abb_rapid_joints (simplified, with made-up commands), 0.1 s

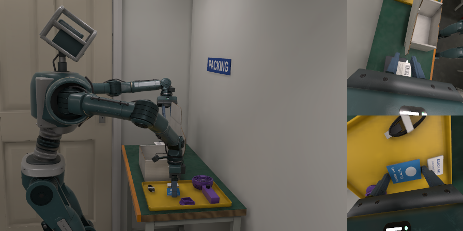R joints 88 45 -120 93 -93 58 -114, 465 -253 16, 0 0 -100, 29 96 1, 86. L joints 86 34 -76 44 114 -95 -86, 597 247 239, -9 -56 -82, -99 14 1, 30. Torso joints 425. Base. Camera -26 -1606 594, 33 93 -17, 94 -33 3
T_ROB_R: MoveAbsJ [88.2,44.5,-120.4,92.6,-93.1,58.1,-113.6], v10, fine, tool0;
T_ROB_R: g_MoveTo 86.0;
T_ROB_L: MoveAbsJ [85.8,34.4,-75.9,43.8,114.0,-94.7,-86.1], v10, fine, tool0;
T_ROB_L: g_MoveTo 30.5;
Set_torso [424.7];
Set_base [0.0,0.0,0.0];

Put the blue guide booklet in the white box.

T_ROB_R: MoveAbsJ [88.3,44.6,-120.4,92.7,-93.1,58.2,-113.6], v10, fine, tool0;
T_ROB_R: g_MoveTo 76.0;
Set_base [-0.1,0.0,0.0];
